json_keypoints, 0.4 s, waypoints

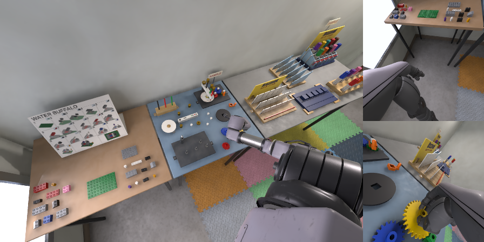R 179 -640 56, 0 -1 -100, -35 -94 1, 13, tips 15 34 123, 22 62 125, 5 62 124, -12 41 57, -27 39 53. L 76 288 132, -41 -34 -84, -86 -17 49, 96, tips 15 12 123, 26 -105 124, 5 -106 125, -16 -106 122, -40 -102 103. Base. Head -53 60. Camera 200 -53 936, 30 -40 -87, -80 -60 0
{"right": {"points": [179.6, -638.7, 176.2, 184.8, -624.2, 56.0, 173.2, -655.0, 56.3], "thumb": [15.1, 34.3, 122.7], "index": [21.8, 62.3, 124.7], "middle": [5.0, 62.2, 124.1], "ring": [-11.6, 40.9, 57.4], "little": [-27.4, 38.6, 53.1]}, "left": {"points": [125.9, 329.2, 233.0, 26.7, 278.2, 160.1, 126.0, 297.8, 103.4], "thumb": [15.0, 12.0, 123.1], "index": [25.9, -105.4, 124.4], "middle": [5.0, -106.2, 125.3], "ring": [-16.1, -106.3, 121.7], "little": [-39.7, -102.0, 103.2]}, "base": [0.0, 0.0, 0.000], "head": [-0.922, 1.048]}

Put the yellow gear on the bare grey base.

{"right": {"points": [216.5, -572.4, 196.2, 217.3, -563.4, 76.1, 215.9, -583.4, 76.3], "thumb": [16.5, 49.7, 117.2], "index": [20.9, 53.0, 121.8], "middle": [5.0, 54.2, 120.9], "ring": [-11.4, 40.9, 57.3], "little": [-27.4, 39.5, 51.3]}, "left": {"points": [126.1, 329.1, 233.0, 26.9, 278.0, 160.1, 126.2, 297.5, 103.5]}, "base": [-0.7, -0.5, 0.000]}
